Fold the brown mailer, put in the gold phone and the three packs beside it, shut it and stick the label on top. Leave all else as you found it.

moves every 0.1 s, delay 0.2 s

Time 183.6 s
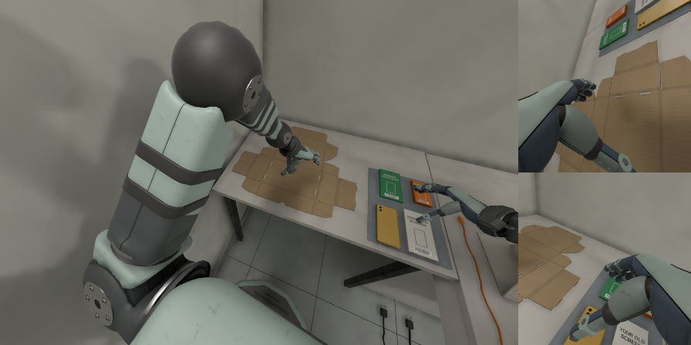C551 R610604308451582529535488593081t513490603i518589604m503590605r489590602e619549202 L536616347500600500407500463081t512530590i518391591m503393593r489391590e489518298 E528551

Rt506503501i500503499m500501500 Lr500499499
Rt531522501i501508497m500508499r500503499
Rt549548489i503521488m500521494r499510496
Rt542569472i504526481m500528489r497523487
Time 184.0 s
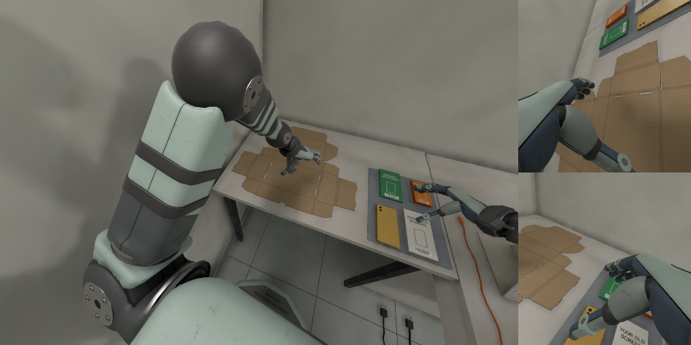C551 R610604308451582529535488593081t516491604i518591604m503590605r489590602e619549202 L536616347500600500407500463081t513531589i518390590m503390591r489389588e489518298 E528551

Rt509575461i504523481m500525486r496526483
Rt489553469i502512488m500518487r497516488
Rt482528484i501506493m500510491r499508493
Rm501506495r499505496
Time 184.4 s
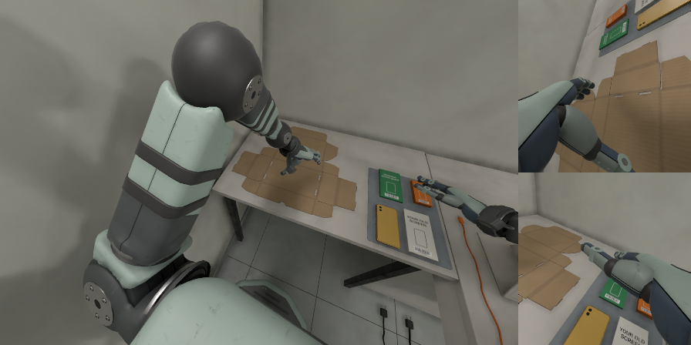C551 R610604308451582529535488593037t565569572i522616587m503621593r486615588e619549202 L536616347500600500407500463081t512531589i518390590m503390591r489389588e489518298 E528551

Rt493504498r500503497
Rt495502499r500502498 E490501
E464504
Rt499501500m500500499 E431507
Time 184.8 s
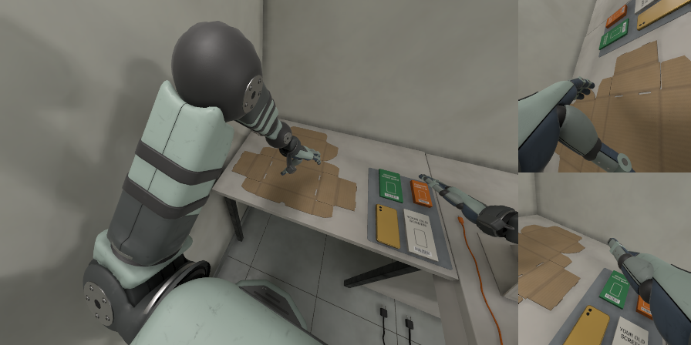C551 R610604308451582529535488593025t548586564i522618585m504629586r485621583e619549202 L536616347500600500407500463081t512531589i518390590m503390591r489389588e489518298 E528551

Rt500501499 E404509
Rm499500500 E393510
E405509
E435506
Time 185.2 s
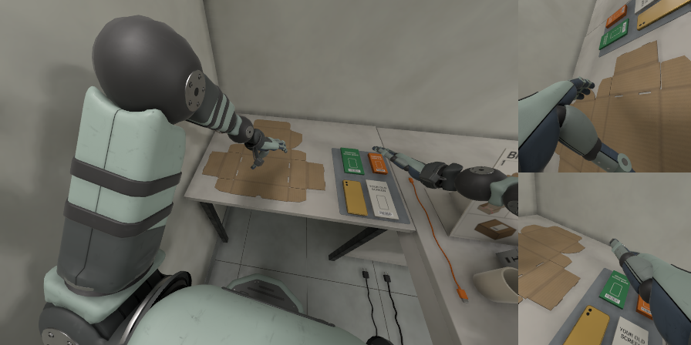C553 R583603336444582514507488599024t547587563i522618585m504629585r485622582e623549237 L502616353500600500421500438081t512531589i518390590m503390591r489389588e471517293 E512553

hold
hold
hold
Rm501500500
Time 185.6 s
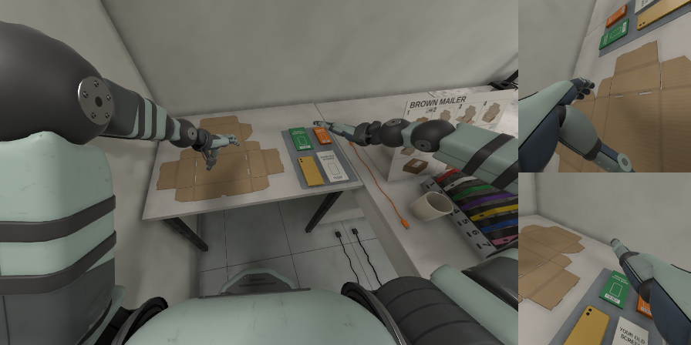C554 R551603355443582498480488597023t546587562i522618585m503629586r485622582e616548271 L469615349500600500441500419081t512531589i518390590m503390591r489389588e455517283 E496554

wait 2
R488509504499498494500 L483504500499494500500
R476519509498496488500 L466509501497489501500
R467525513497495484500 L455513502496486501500
R465527514496495482500 L453514503496484500500
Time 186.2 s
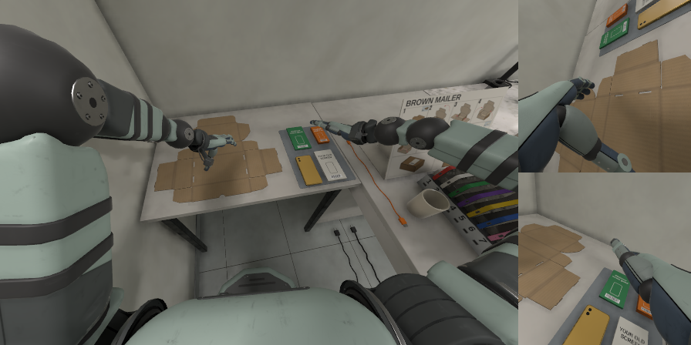C554 R549604357445584496477489597023t546587562i522618585m504629586r485622582e614547275 L465616349499600499445499417081t512531589i518390590m503390591r489389587e453517283 E495554

R465527514497495481500 L454514503496484500500
R465527514497495482500 L455513503496484501500
R465527514497495482500 L454513504496484502500
R464527515497494481500 L454513505496484501500
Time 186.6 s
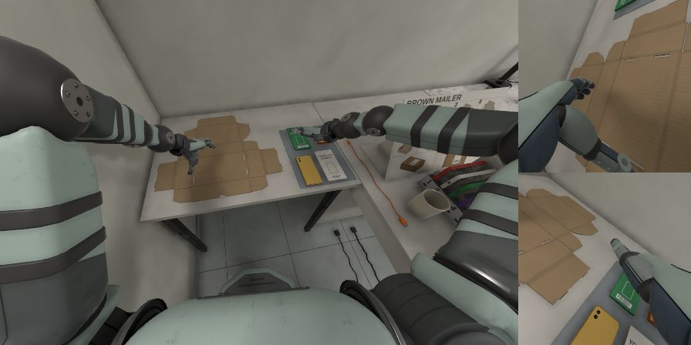C554 R536616362468594488469501595023t546587562i522618585m504629586r485622582e596539291 L447622350500600493464493407081t512531589i518390590m503390591r489389587e446520286 E495554

R463527515497494481500 L454514506496484501500
R464528514497495483500 L453514506496483501500
R474531509498497488500 L454513507496484501500
R486534504499498493500 L457514507496485501500
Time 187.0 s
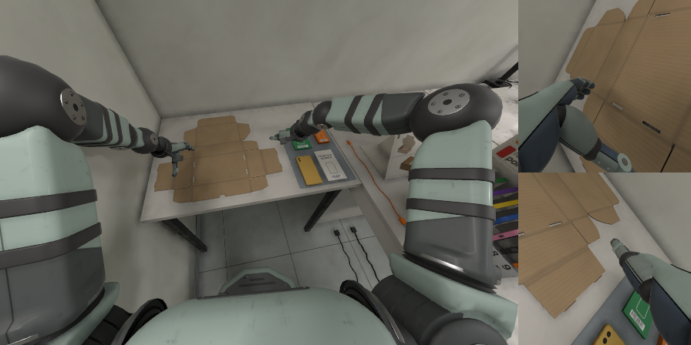C554 R522628369496598482463516592023t546587562i522618585m504629586r485622582e569539305 L428628352500599486487486402081t512531589i518390590m503390591r489389587e439525289 E495554

R496530501 L467522506497488501500
R500521500 L478530504498491501500
R502511500 L489530501
Rm499499501 L497523500
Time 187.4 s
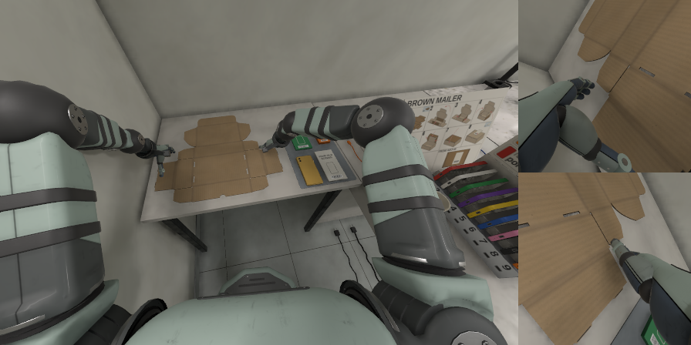C554 R515642371509597479462523590023t546587562i522618585m504629586r485622582e554548311 L410635355503598481509480402081t512531589i518390590m503390591r489389587e431534294 E495554

Ri500503496 L500512501
Rm499498502 L501506499
R501503499498500499500 L501505499498500500500m500500502
Ri501503496m499497503
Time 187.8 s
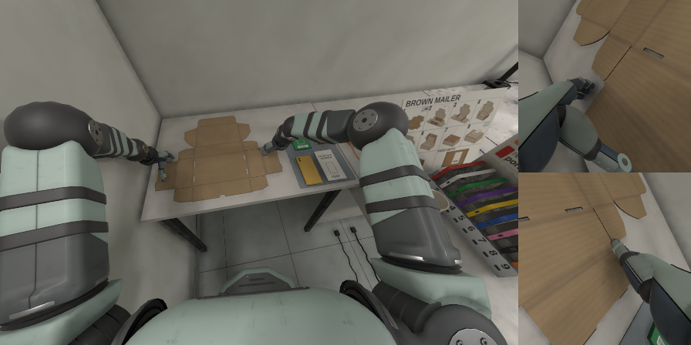C554 R515644373508598481462520590025t546587562i522618584m504631583r485622582e554550312 L406644357503598481513481403081t512531589i518390590m503389589r489389587e428541298 E495554

R501503498i501503496m499497504 L502504498
R503502493i501503495 L503503492
R506502485i500503495 L505501486497501499500m500501503
R509502475498501499500i500502496m499495506e515492497 L508500478
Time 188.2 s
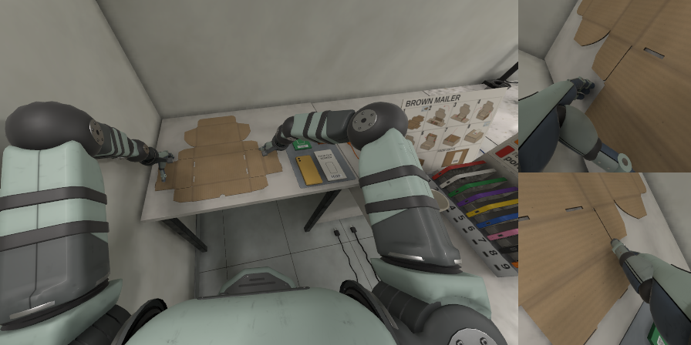C554 R515644372508598482462520590025t546587562i522619584m504631583r485622582e554550312 L406644357502598482513482403081t512531589i518390590m503389589r489389587e428541298 E495554

R511501466i500501496 L511500471497502499500m501506505
R513501463498501500500 L512500468m501508505
R513502463497502500500i500500499m500493508 L512501468498502500500i500501500m501508505
R513502464i500499501m500492509 L512502469498502500500m501508504
